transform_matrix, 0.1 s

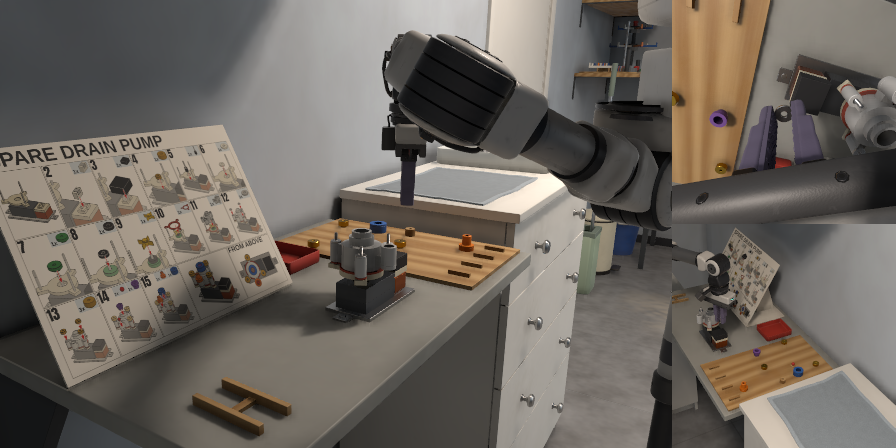R 566 -98 157, 1 0 -100, -20 98 0, 15. Base. Camera 419 858 363, 26 -93 -26, -96 -27 1
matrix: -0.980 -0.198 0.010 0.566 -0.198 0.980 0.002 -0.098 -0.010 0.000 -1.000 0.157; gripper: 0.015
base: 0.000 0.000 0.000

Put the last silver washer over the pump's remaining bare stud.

matrix: -0.955 -0.297 0.008 0.575 -0.297 0.955 0.006 -0.047 -0.009 0.003 -1.000 0.164; gripper: 0.009
